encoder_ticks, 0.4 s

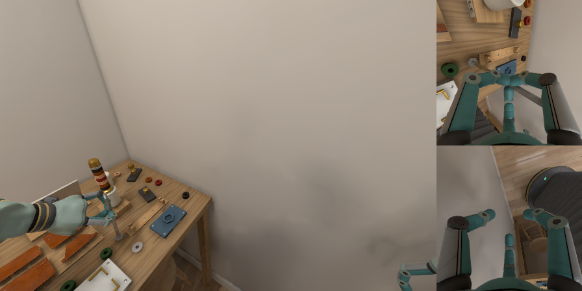R joints 107 127 -93 141 -137 132 56, 124 -489 115, 0 0 -100, 0 100 0, 56, tips 0 -36 147, 31 18 147, -31 18 147. L joints 71 68 -73 122 -119 55 26, 514 221 141, 51 -51 -69, 78 -7 63, 5, tips 0 7 132, 7 -2 131, -14 -9 133. Torso joints 367. Base. Head -14 31. Camera 110 -22 575, 83 -21 -51, -24 -97 0
3266,3491,986,3649,493,3546,2687,56,0,-36,147,31,18,147,-31,18,147,2854,2819,1215,3433,694,2671,2346,5,0,7,132,7,-2,131,-14,-9,133,367,0,0,2048,1888,2396

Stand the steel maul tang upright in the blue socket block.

3266,3491,985,3649,493,3546,2688,56,0,-36,147,32,18,147,-32,18,147,2859,2844,1239,3446,735,2653,2330,0,0,2,128,-1,1,125,-5,-3,126,367,0,0,2048,1888,2396
